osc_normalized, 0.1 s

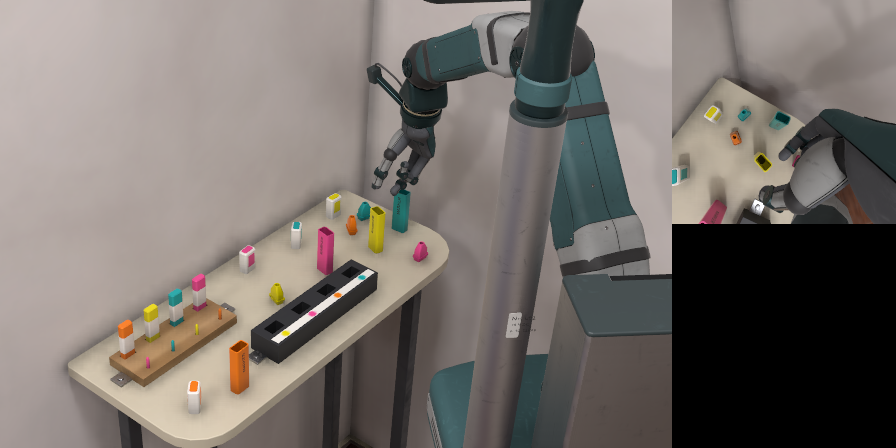R 599 191 136, -22 54 -81, 50 -65 -57, 23, tips 15 20 124, 15 73 125, 6 44 74. Base. Camera -905 455 1083, 82 -10 -56, -10 -99 3

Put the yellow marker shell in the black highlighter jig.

[0.014, 0.012, -0.017, -0.001, 0.029, -0.079, 0.52, 0.000, 0.000, 0.000, 0.000, 0.000, 0.000, 0.000, 0.000, 0.000, 0.000, 0.000, 0.000]
